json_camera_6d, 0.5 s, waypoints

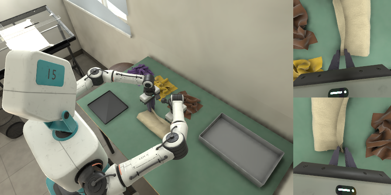R 174 179 1154, 7 65 76, 73 -55 40, 21. L 32 75 1257, 8 65 76, -73 55 -40, 19. Base. Camera 1025, -7 -65 -76
{"right": {"position": [0.174, 0.179, 1.154], "rotation": [-0.680, -0.523, 0.513, 0.729, -0.554, 0.401], "gripper": 0.021}, "left": {"position": [0.032, 0.075, 1.257], "rotation": [0.677, 0.524, -0.517, -0.732, 0.553, -0.399], "gripper": 0.019}, "base": [0.000, 0.000, 0.000]}

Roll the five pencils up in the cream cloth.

{"right": {"position": [0.192, 0.164, 1.162], "rotation": [-0.679, -0.524, 0.515, 0.731, -0.554, 0.400], "gripper": 0.021}, "left": {"position": [0.048, 0.060, 1.264], "rotation": [0.677, 0.524, -0.516, -0.732, 0.554, -0.397], "gripper": 0.019}, "base": [0.000, 0.000, 0.000]}
